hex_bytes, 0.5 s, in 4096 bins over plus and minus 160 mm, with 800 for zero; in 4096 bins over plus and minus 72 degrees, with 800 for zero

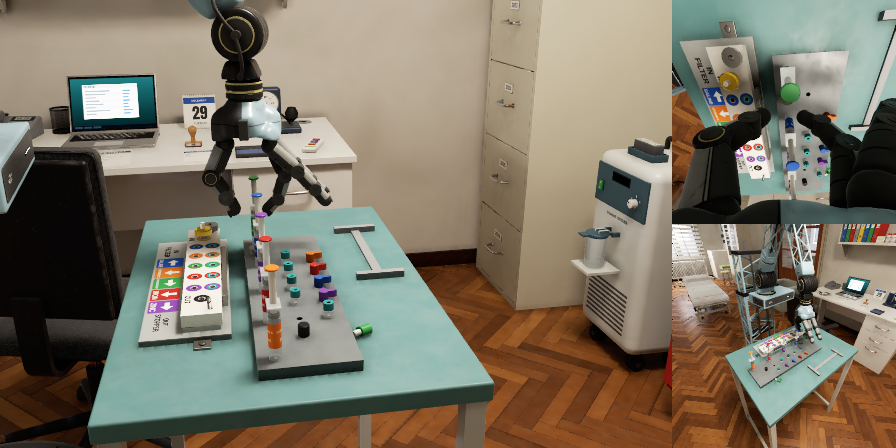R -148 356 1098, 1 100 -2, 100 -1 6, 35, tips 0 -30 175, 30 122 159, 0 28 178, -30 125 157. Camera 466, 0 34 94, 100 1 0

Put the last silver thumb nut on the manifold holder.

7DF846A2F8048146E0C4C800800800800800800800800800800800800
